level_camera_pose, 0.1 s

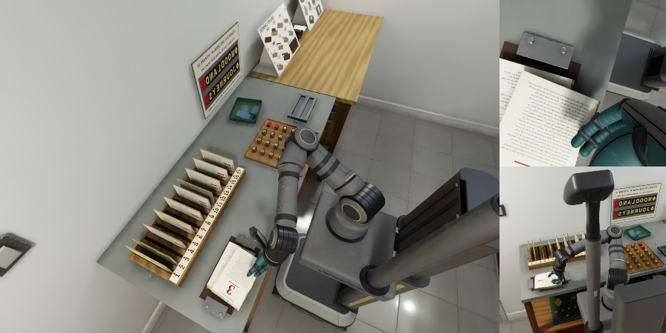R -19 799 170, -69 57 -44, 47 82 33, 22, tips 13 22 104, 18 56 105, 4 57 105. Base. Camera 887, -3 81 59, 100 4 0
R495700292431557456547582533022t500500500i500500500m500500500 B500500500

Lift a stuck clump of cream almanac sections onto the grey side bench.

R500700291428552455544585528022t500501500
